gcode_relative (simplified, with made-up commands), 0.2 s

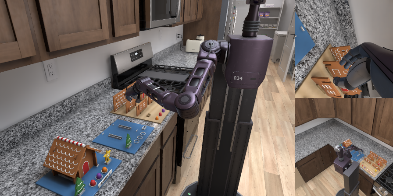R 71 -551 1067, -54 3 -84, -20 -98 9, 28, tips 13 19 104, 18 60 105, 4 60 105, -10 60 102, -23 62 92. Base. Camera 1054 -219 1544, -88 -23 -41, -24 97 -1

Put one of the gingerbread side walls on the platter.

G91 G1 X-45.5 Y-1.0 Z-7.1 A4.3 B4.8 C2.0 S27.9
